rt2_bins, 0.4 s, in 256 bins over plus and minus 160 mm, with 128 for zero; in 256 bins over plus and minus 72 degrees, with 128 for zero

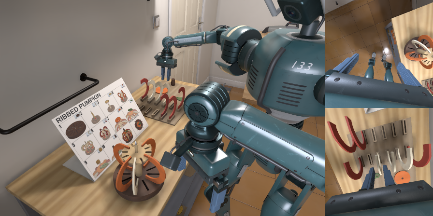R 111 -658 189, 13 8 -99, 53 -85 0, 24. L 477 110 327, 0 0 -100, 0 -100 0, 110. Base. Camera 686 334 719, -41 -73 -54, -87 49 -1

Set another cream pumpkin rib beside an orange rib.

0 126 130 102 128 128 127 200 128 128 128 128 128 128 0 128 128 128
